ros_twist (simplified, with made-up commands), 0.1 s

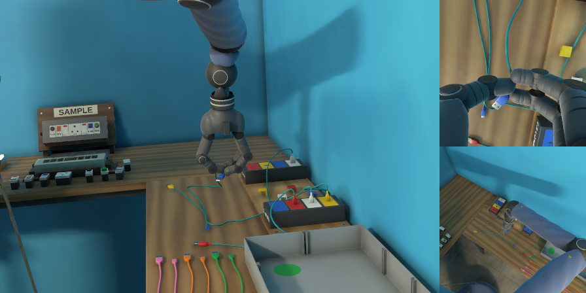R 699 -57 102, 1 17 -99, 100 -7 0, 0, tips 0 -8 159, 15 6 160, -15 7 160. Base. Camera 341 -1480 537, 23 94 -24, 97 -25 -6

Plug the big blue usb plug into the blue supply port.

twist: {linear: {x: 0.147, y: 0.129, z: 0.137}, angular: {x: 0.88, y: -0.29, z: 0.22}}
gripper: {position: 0.000}
thumb: {thumb_x: 0.000, thumb_y: 0.010, thumb_z: -0.005}
index: {index_x: 0.000, index_y: -0.011, index_z: -0.010}
middle: {middle_x: 0.000, middle_y: 0.000, middle_z: 0.000}
cmd_vel: {linear: {x: 0.000, y: 0.000}, angular: {z: 0.00}}
